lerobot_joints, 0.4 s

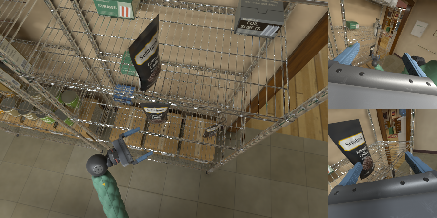R joints 1 1 18 130 -79 -83 -131, 481 -593 513, -10 -99 -5, -99 10 -1, 110. L joints 66 32 -15 122 -63 66 -4, 553 98 1043, -8 -99 -7, -100 8 2, 110. Torso joints 782. Camera 235 -543 1382, 34 -22 -92, -57 -82 -2
{"right_j1.pos": 0.8, "right_j2.pos": 0.9, "right_j3.pos": 18.5, "right_j4.pos": 129.7, "right_j5.pos": -78.8, "right_j6.pos": -83.1, "right_j7.pos": -131.0, "right_grip.pos": 100, "left_j1.pos": 66.1, "left_j2.pos": 32.4, "left_j3.pos": -15.0, "left_j4.pos": 121.8, "left_j5.pos": -62.7, "left_j6.pos": 66.4, "left_j7.pos": -3.5, "left_grip.pos": 100, "t1.pos": 782.3}

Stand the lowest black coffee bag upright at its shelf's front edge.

{"right_j1.pos": -10.3, "right_j2.pos": 0.3, "right_j3.pos": 23.7, "right_j4.pos": 131.0, "right_j5.pos": -69.6, "right_j6.pos": -77.9, "right_j7.pos": -122.6, "right_grip.pos": 100, "left_j1.pos": 66.1, "left_j2.pos": 32.3, "left_j3.pos": -15.0, "left_j4.pos": 121.7, "left_j5.pos": -62.7, "left_j6.pos": 66.4, "left_j7.pos": -3.6, "left_grip.pos": 100, "t1.pos": 781.9}
